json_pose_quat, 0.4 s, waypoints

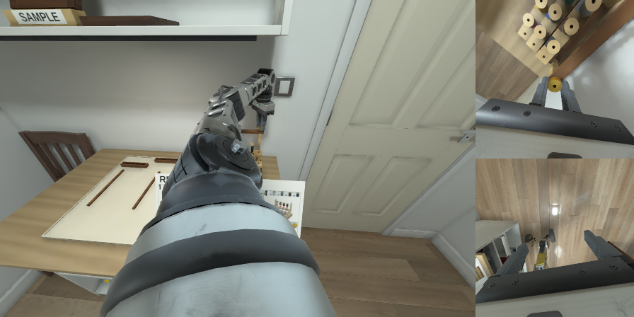R 387 -314 264, 0 0 -100, 0 -100 0, 110. L 281 740 244, 0 0 -100, -27 96 0, 25. Base. Head 80 37. Camera 55 86 572, 14 79 -60, 98 -18 0
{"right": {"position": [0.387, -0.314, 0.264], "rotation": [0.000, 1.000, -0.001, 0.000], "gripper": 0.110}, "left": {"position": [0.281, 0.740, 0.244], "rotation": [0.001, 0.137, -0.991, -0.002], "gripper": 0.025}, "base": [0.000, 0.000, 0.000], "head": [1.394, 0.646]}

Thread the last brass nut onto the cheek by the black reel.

{"left": {"position": [0.281, 0.740, 0.239], "gripper": 0.015}}
